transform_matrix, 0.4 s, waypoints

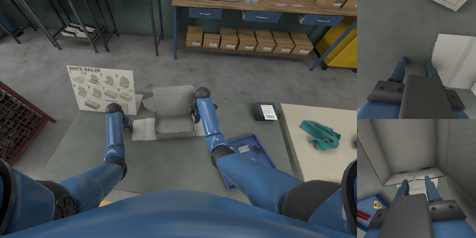R 579 -108 81, 2 4 -100, 99 11 2, 44. L 530 337 12, 0 1 -100, 2 -100 -1, 52. Base. Head 0 58. Camera 96 1 841, 53 0 -85, 0 -100 0
right matrix: -0.107 0.994 0.017 0.579 0.993 0.107 0.041 -0.108 0.039 0.021 -0.999 0.081; gripper: 0.044
left matrix: 1.000 0.023 0.005 0.530 0.023 -1.000 0.005 0.337 0.005 -0.005 -1.000 0.012; gripper: 0.052
base: 0.000 0.000 0.000
head: 0.001 1.013

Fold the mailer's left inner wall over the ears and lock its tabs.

right matrix: -0.097 0.995 0.000 0.576 0.994 0.097 0.039 -0.109 0.039 0.003 -0.999 0.069; gripper: 0.046
left matrix: 0.981 0.036 0.190 0.530 0.035 -0.999 0.011 0.332 0.191 -0.004 -0.982 0.014; gripper: 0.054
